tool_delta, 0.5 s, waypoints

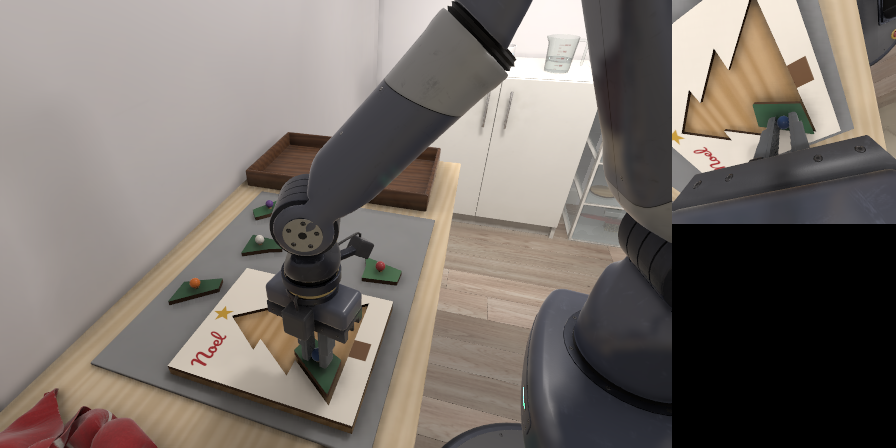R -35 458 363, 0 100 0, 87 0 -49, 17. Base. Camera 511, -1 56 83, 100 2 0

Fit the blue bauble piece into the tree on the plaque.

R495503507500500500496 B500500500
